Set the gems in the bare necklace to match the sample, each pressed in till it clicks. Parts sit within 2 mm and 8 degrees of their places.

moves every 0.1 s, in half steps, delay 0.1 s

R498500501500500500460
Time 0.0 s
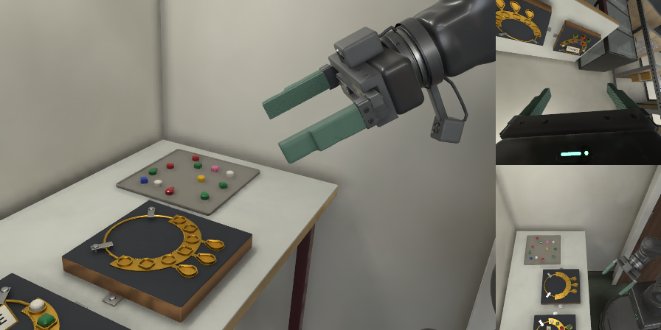C525 R506540359414551492509500400110e591457294

R500502500502498499460
R502504499507494497460
R502504499507494497460
R499502498504498498460
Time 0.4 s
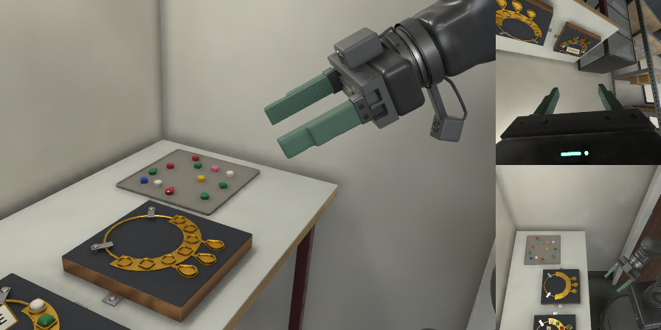C525 R507541359415553491512503401057e591457294

R500500500500500500470
R500500500
hold
hold
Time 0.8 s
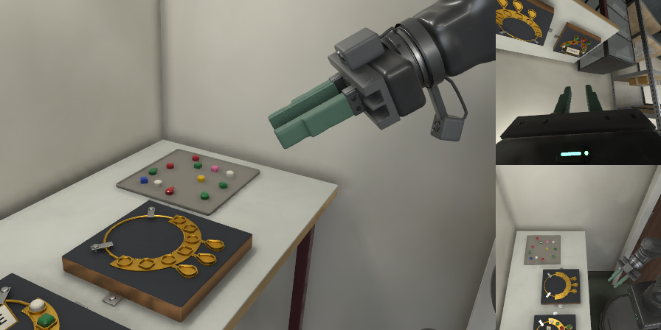C525 R507541359415553491512503401027e591457294

hold
R503502507503498497500
R512506516510498493500
R523512531519496489500
R533516542526494486500
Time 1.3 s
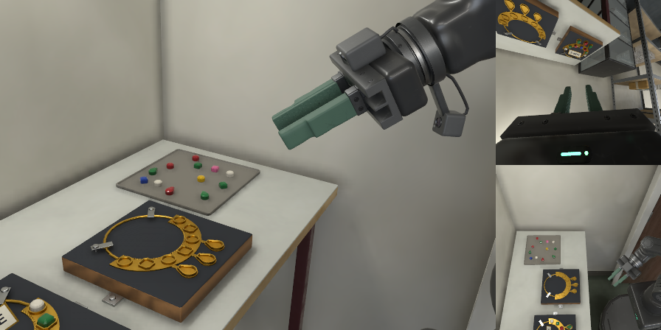C525 R509542361417556493514508401027e590457294

R540520550531490481500
R546520552534486478500
R548518551536482477500
R544516548535480475500
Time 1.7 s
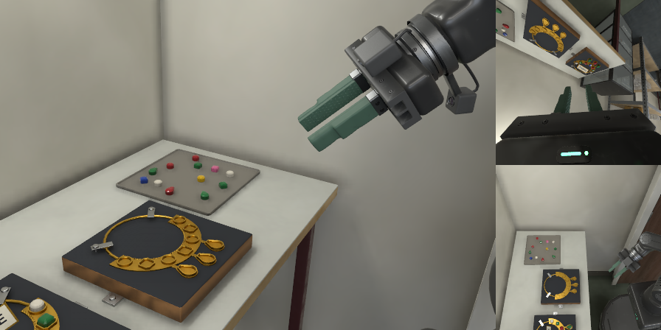C525 R519546373428569502528531409027e585456296

R540514543534476473500
R536510541534472473500
R533508538532468474500
R527506536532466474500
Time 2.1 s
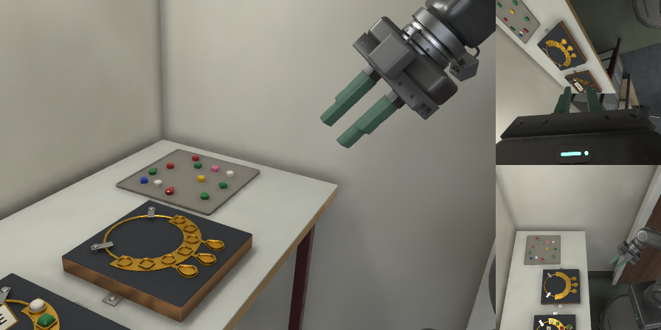C525 R528549382441581507552544427027e583455300

R519502535529462473500
R513500534529458473500
R504496533529456473500
R497494532528454474500
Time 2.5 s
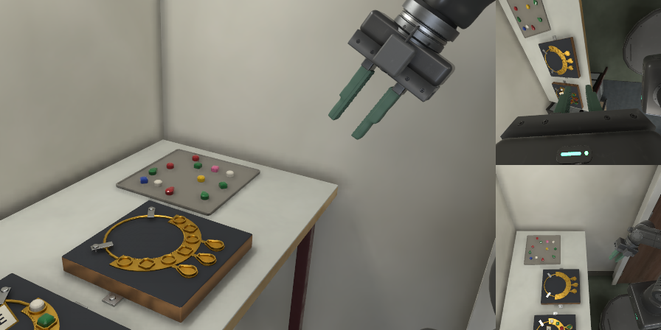C525 R531549390456589510580544459027e582453305

R487492530528450474500
R479490527528448474500
R467486524529444476500
R457482522529440476500
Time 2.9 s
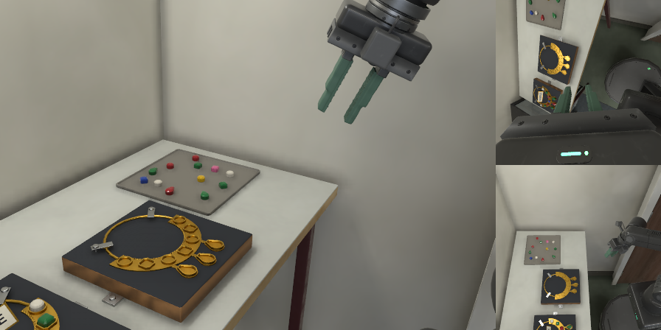C525 R528547396467593514594534497027e582453310

R444480517529438476500
R434480510528438479500
R431480503527442481500
R435480497523448483500
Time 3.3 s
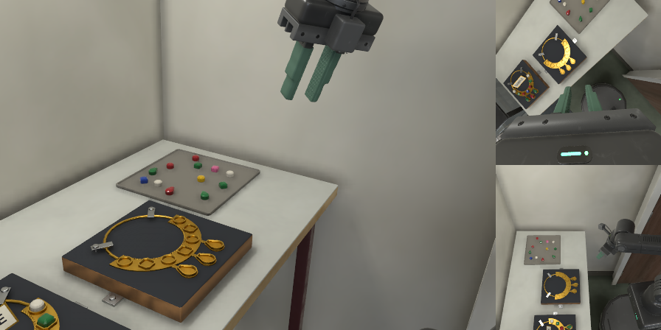C525 R513542399476595522586510551027e579452318

R449484495515462489500
R469492495508478494500
R485496496504490498500
hold
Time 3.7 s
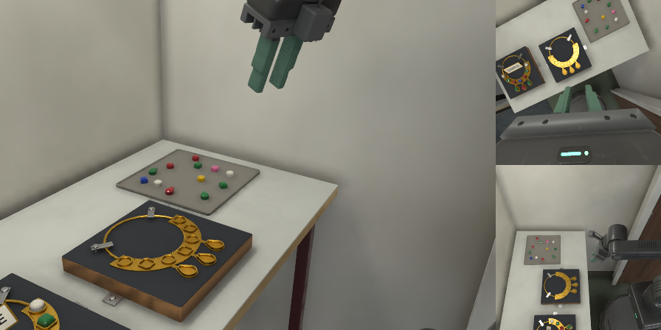C525 R505540398478594525574500567027e578451321

R500500500501500502500
hold
hold
B501499500
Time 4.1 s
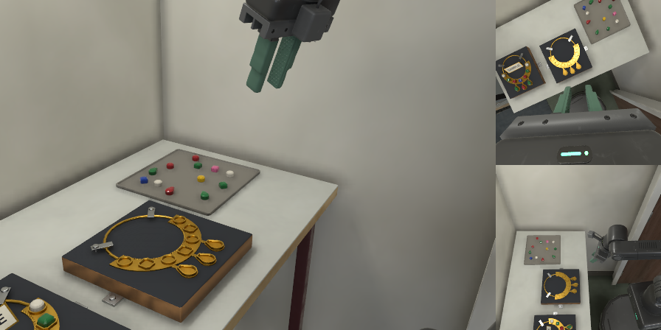C525 R505540398477594525574500568027e578451321

B508494500
B520485500
B531477500
B537472500
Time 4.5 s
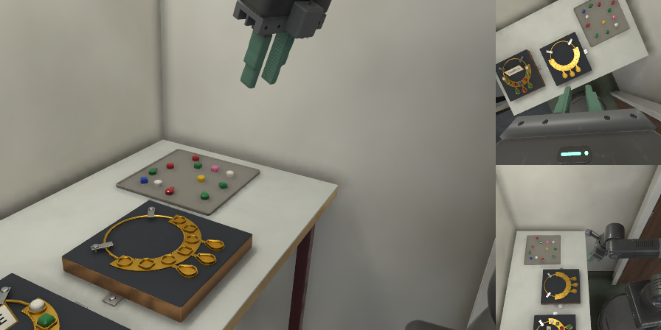C525 R502539403477594525574500568027e575451325

B537472499
B529478499
B516488500
hold
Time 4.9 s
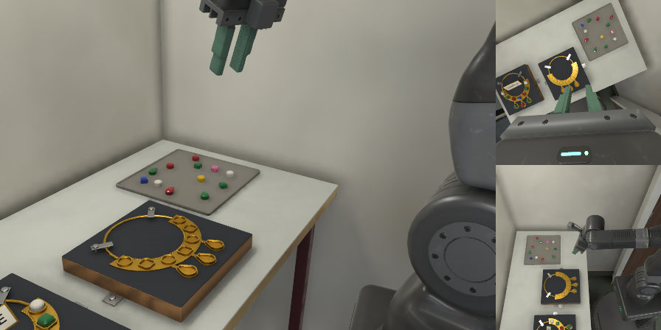C525 R491540420477594525574500567027e565451341

hold
hold
hold
hold
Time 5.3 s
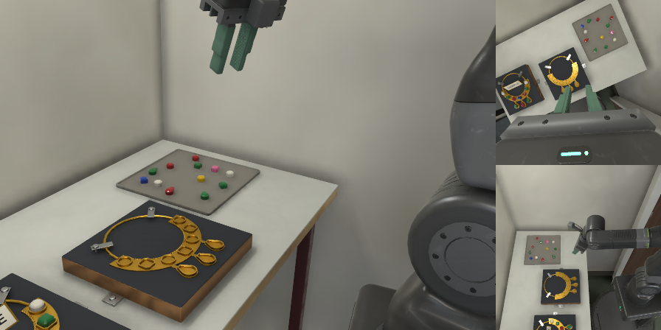C525 R492540419477594525574500567027e565451342

hold
hold
hold
R500506500e500506500
R500518500e500518500
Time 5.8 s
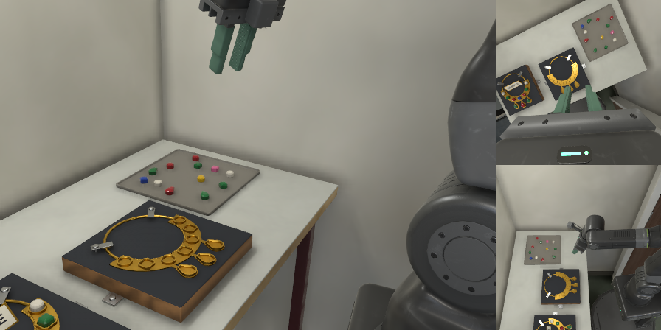C525 R492540419477594525574500567027e564452342

R500530500e500532500
R499540498e500540500
R499550498e498542501
R500552500e496542502
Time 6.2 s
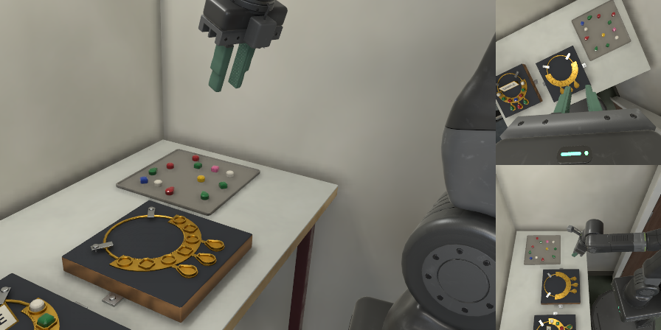C525 R492549419477594525574500567027e564460342

R500546500e498542501
R502540499e502542499
R502538499e502542499
R500540500e500542500
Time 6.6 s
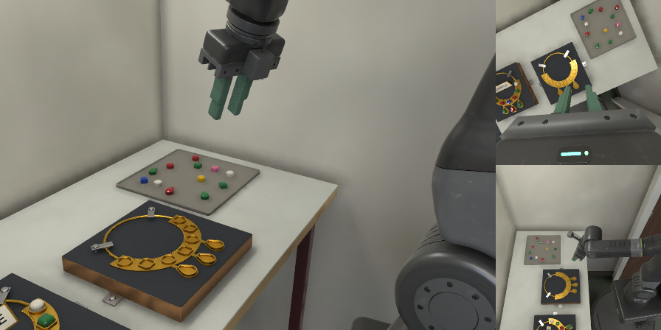C525 R492558419477594525574500567027e564467342

R499540498e500542500
R499540498e500542500
R500542500e500542500
R500542500e500542500
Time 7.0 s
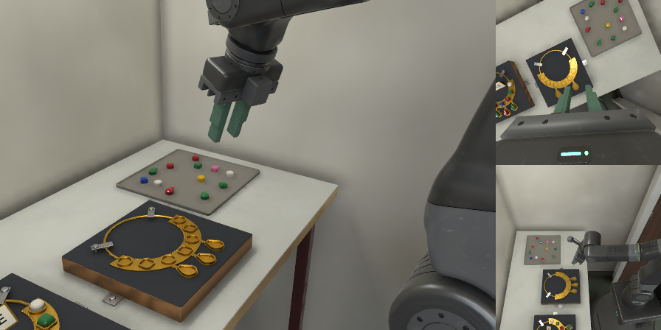C525 R492568419477594525574500567027e564478342

R500542500e500542500
R500542500e500542500
R500538500e502542499
R499530498e505542496
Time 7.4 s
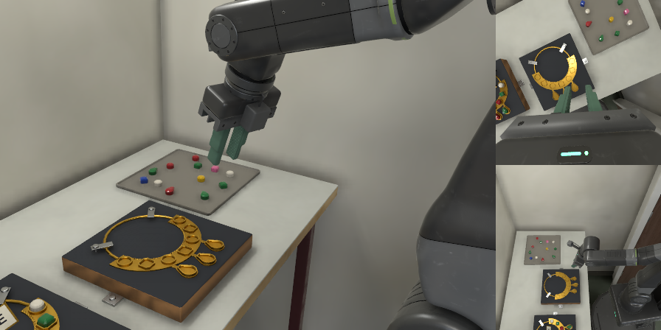C525 R492578419477594525574500567027e564487342

R499518498e505530496
hold
R500500500
hold
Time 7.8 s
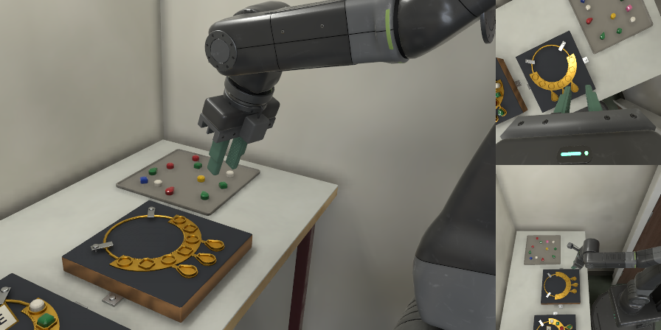C525 R492580419477594525574500567027e564492342

hold
hold
R495502509
R488504521500498500500
R475510542500496500500
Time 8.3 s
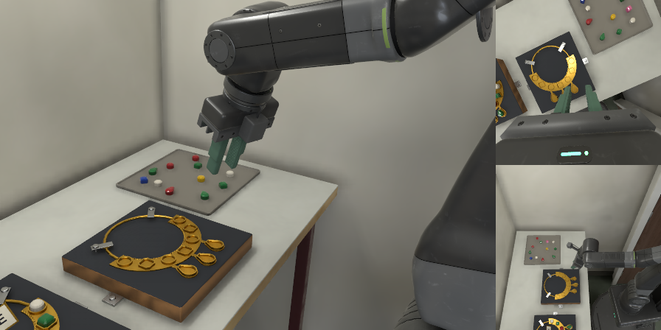C525 R490580421477594525573500568027e562491343

R463516559501494502500
R456528571501494502500
R452534577503494501500
R451542580502494499500
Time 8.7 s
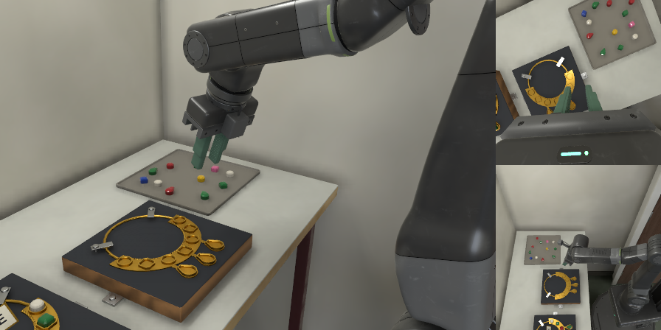C525 R481586436475594524570500571027e547492356

R451546580503494501500
R453550579501492502500
R452552577501492502500
R453552579503494501500
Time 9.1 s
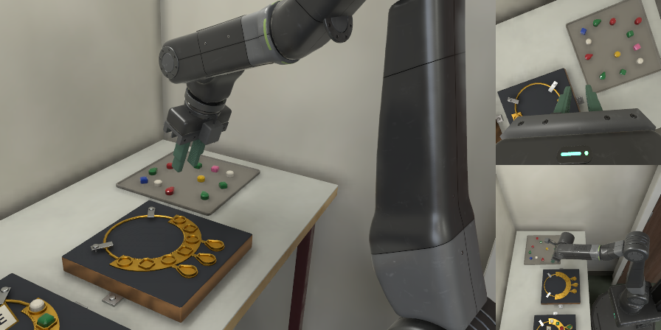C525 R472595452474594523567500575027e535496368

R452550577503494501500
R452548577501494502500
R454544576501494502500
R460538567503494501500
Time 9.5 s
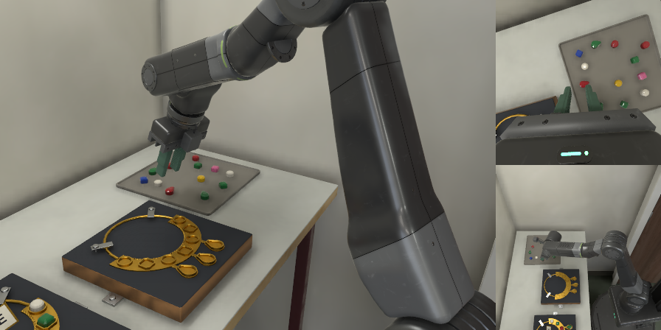C525 R461607469472593522563500578027e521505385

R467530553503494503500
R479518532
R490510516
R497504503
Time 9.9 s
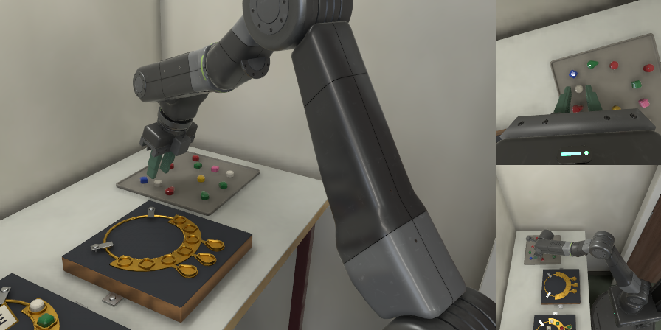C525 R454613480471593522561500580027e513514396

R500500500500500500500
R501498497
hold
hold
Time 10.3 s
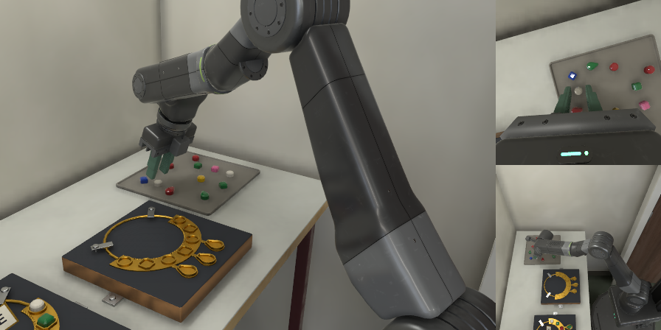C525 R454613480471593522561500580027e513515396

hold
R501496497
R502496495
R502496495
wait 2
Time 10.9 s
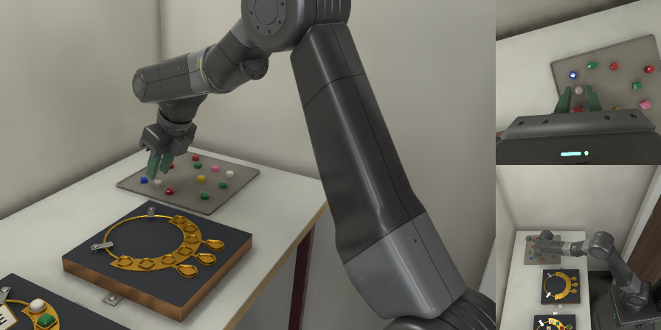C525 R454613480471593522561500580027e513514396

R499506498
R498516501
R498518501
R500516500
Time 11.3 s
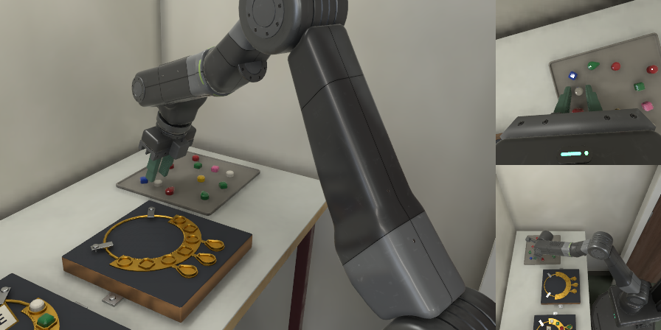C525 R454616480471593522561500580027e512516397

R501510497
R501504497
hold
R501498497500500500473
hold
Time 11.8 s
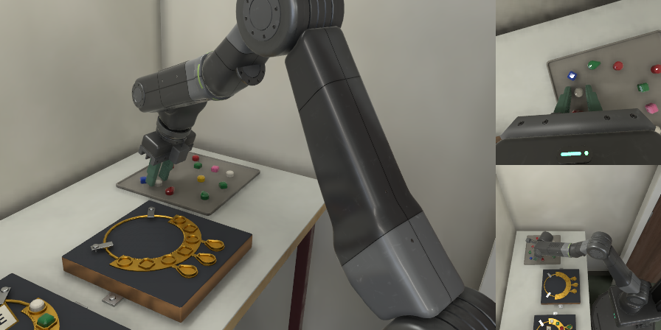C525 R454618480471593522561500580027e512516398

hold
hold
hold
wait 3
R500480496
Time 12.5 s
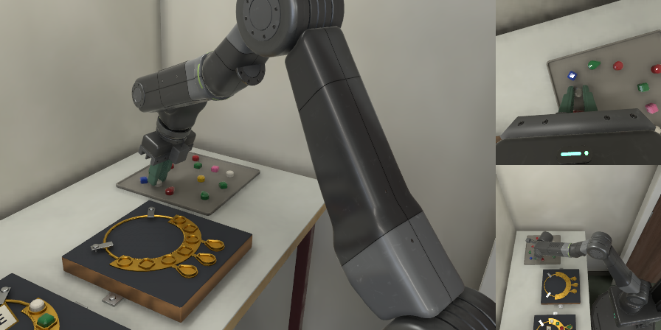C525 R454618480471593522561500580016e512516398

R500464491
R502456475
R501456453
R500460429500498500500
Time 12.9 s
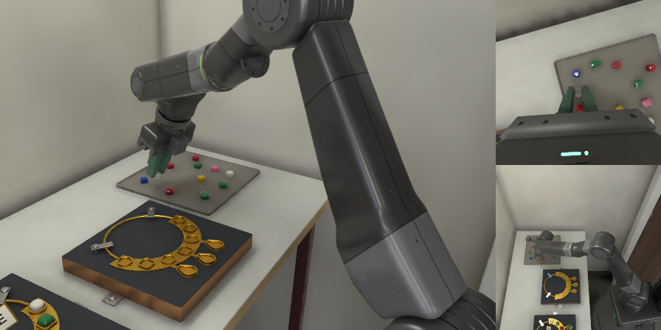C525 R454611476471593522561500580017e514513394

R501468411
R501480402500498500500
R502490400500498500500
R502496400500498500500
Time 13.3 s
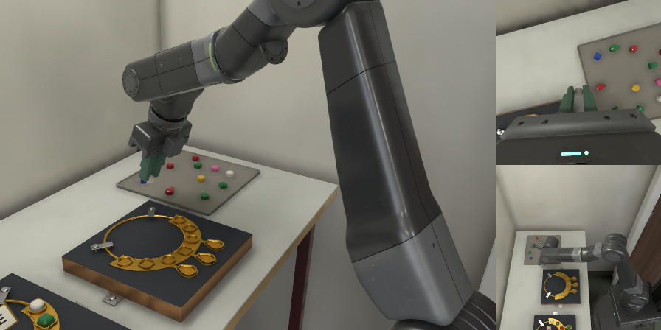C525 R454605457470593522560500580016e519505382

R502498400500498500500
R502498400
R502498400500498500500
R502498400
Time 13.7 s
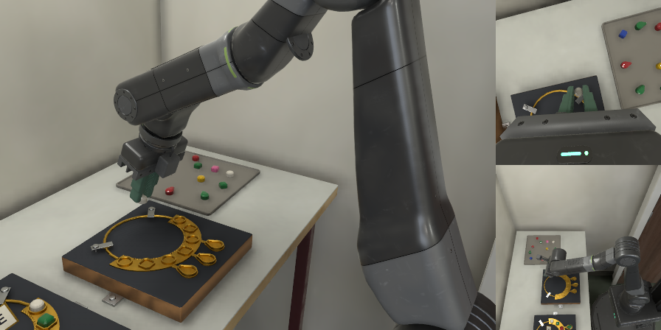C525 R454605435470593522559500581016e525499369

R502500400498498501500
R500502401
R501506402500498500500
R502510413
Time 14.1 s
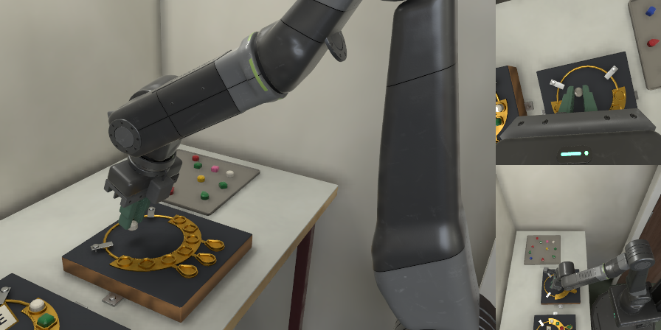C525 R455605411470593522558500582016e532495357

R501514431498498501500
R500514458
R501510478
hold
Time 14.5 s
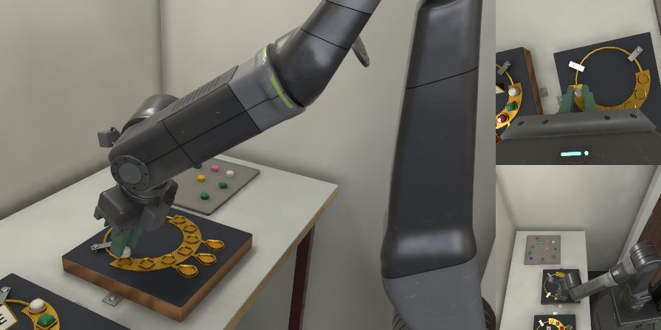C525 R455608401469593521557500582016e534494354

R501502497
hold
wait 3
R501498502
R502500504
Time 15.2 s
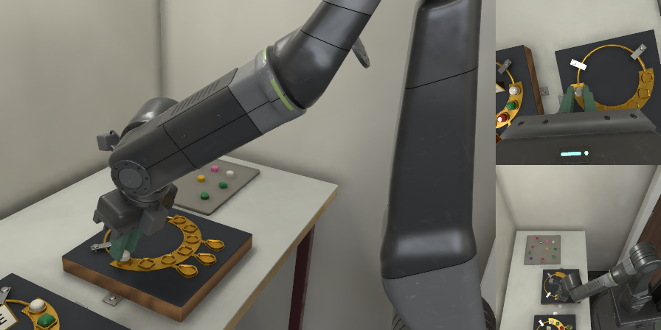C525 R455609400469593521557500582016e534494353

hold
hold
hold
R500502500500506500500
R500506500500512500500
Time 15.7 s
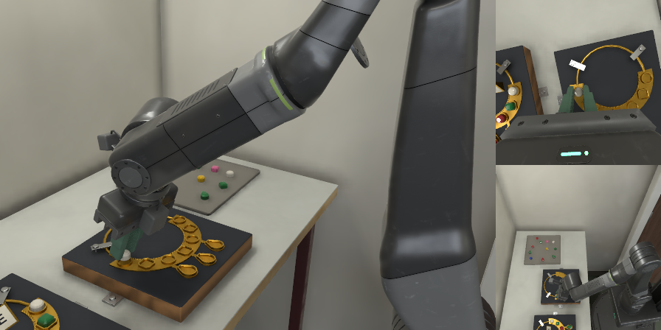C525 R455609401469593521557500582016e533494354

R499510498500510500500
R502510499
R501512502
R501518502
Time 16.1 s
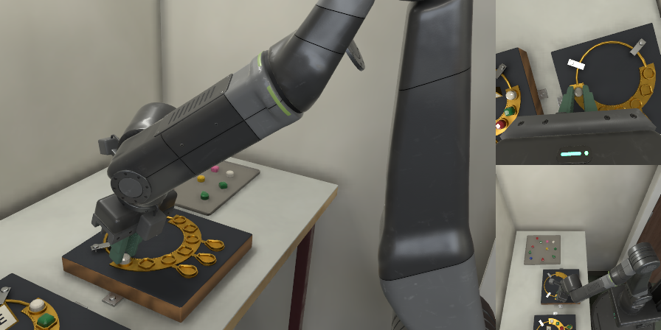C525 R455610400471593523562500579016e532495354

R500524500
R499526503
R501528502498500496500
hold
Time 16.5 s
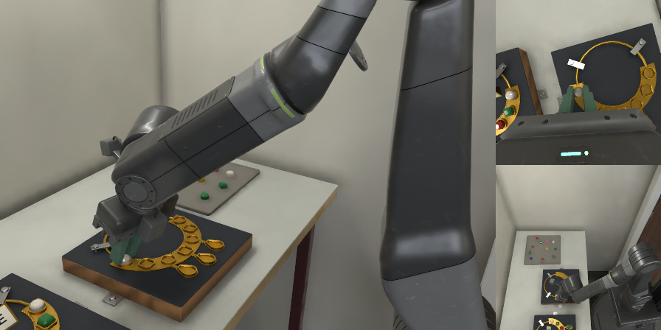C525 R455611400469592523562501579016e531495354

hold
hold
R501510502
R501498502
R501496502
